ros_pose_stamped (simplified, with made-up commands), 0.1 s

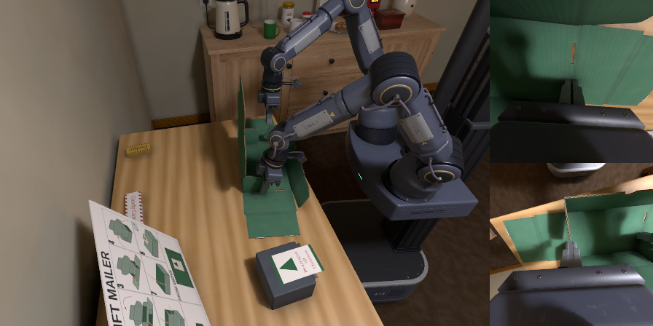R 490 -126 117, 4 9 -100, -2 100 8, 0. L 532 121 17, 21 0 -98, -1 100 0, 2. Base. Camera 628 786 758, -4 -73 -68, -100 6 -1
right_pose: {position: {x: 0.4897, y: -0.1258, z: 0.1171}, orientation: {x: -0.007, y: 0.999, z: 0.043, w: 0.019}}
right_gripper: {position: 0.0000}
left_pose: {position: {x: 0.5315, y: 0.1211, z: 0.0166}, orientation: {x: -0.007, y: 0.994, z: 0.000, w: 0.105}}
left_gripper: {position: 0.0022}
base: {forward: 0.0000, left: 0.0000, turn_left: 0.000}

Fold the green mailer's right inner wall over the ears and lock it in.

right_pose: {position: {x: 0.4990, y: -0.1763, z: 0.1158}, orientation: {x: -0.012, y: 0.995, z: 0.088, w: 0.034}}
left_pose: {position: {x: 0.5329, y: 0.1215, z: 0.0061}, orientation: {x: -0.004, y: 0.994, z: 0.000, w: 0.105}}
left_gripper: {position: 0.0000}
base: {forward: -0.0001, left: 0.0000, turn_left: 0.000}
